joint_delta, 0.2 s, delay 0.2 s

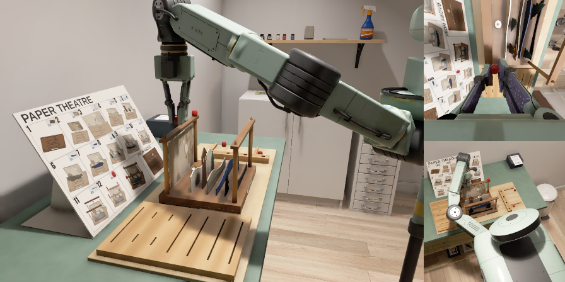R joints -50 112 74 76 70 110 57, 760 73 1042, -1 0 -100, -100 0 1, 15. Torso joints 590. Base. Camera 466 799 1229, 26 -92 -31, -96 -27 0

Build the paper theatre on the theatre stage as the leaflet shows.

R485492513446530504579490 B500500500
